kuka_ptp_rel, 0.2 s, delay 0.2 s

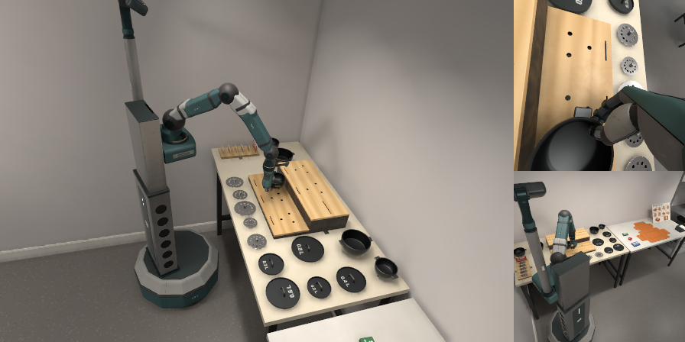R joints 46 51 95 36 103, 448 -365 95, 50 32 -80, -70 -39 -60, 1, tips 16 37 123, 23 53 125, 8 53 126. Torso joints 753. Base. Camera -432 -1439 1151, 48 67 -57, 84 -54 7

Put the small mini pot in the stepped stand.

PTP_REL {A1 1.42, A2 2.36, A3 -3.40, A4 1.07, A5 -2.21}
GRIP(0.0)
